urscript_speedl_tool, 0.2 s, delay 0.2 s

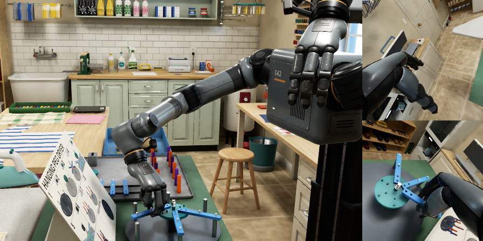R -67 515 1033, 0 100 -1, 63 -1 -77, 11, tips 16 33 123, 25 60 125, 6 60 124, -13 42 57. L 229 126 719, 1 100 0, 47 0 88, 96, tips 17 13 122, 29 -106 123, 6 -107 125, -18 -107 121. Base. Camera 605, 0 24 97, 100 -2 0

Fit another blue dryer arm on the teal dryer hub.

speedl(in_tool([0.005, -0.002, 0.022, -0.01, 0.06, 0.01]), a=5) # right
rq_move(255) # right
set_thumb([0.000, 0.000, 0.000]) # right
set_index([0.000, 0.000, 0.000]) # right
set_middle([0.000, 0.000, 0.000]) # right
set_ring([0.000, 0.000, 0.000]) # right
speedl(in_tool([0.000, 0.000, 0.000, 0.00, 0.00, 0.00]), a=5) # left
rq_move(0) # left
set_thumb([0.000, 0.000, 0.000]) # left
set_index([0.000, 0.000, 0.000]) # left
set_middle([0.000, 0.000, 0.000]) # left
set_ring([0.000, 0.000, 0.000]) # left
set_base([0.000, 0.000, 0.00])
